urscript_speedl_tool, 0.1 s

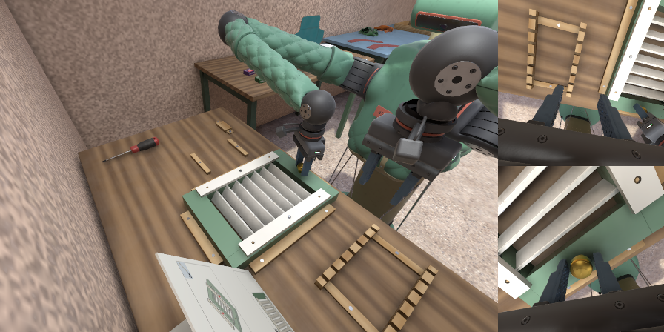R 182 477 533, 0 100 0, -22 0 98, 36. L 248 294 280, 0 100 1, -61 0 79, 51. Camera 532, 2 67 75, 100 -3 0

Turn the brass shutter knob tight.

speedl(in_tool([0.001, 0.003, 0.001, -0.02, 0.00, -2.04]), a=5) # right
rq_move(170) # right
speedl(in_tool([0.000, 0.000, 0.000, 0.00, 0.00, 0.00]), a=5) # left
rq_move(138) # left
